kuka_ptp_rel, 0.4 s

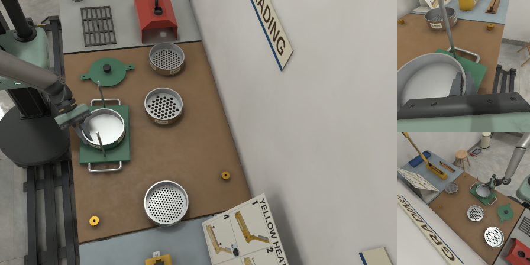R joints -9 44 45 133 38 -58 141, 444 346 58, 73 34 -59, 42 -91 0, 7. Torso joints 506. Base. Camera 1002 479 1149, -42 22 -88, 23 96 13

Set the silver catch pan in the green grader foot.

PTP_REL {A1 -0.10, A2 -0.05, A3 -0.11, A4 -0.08, A5 0.19, A6 0.09, A7 -0.23}
GRIP(30.4)
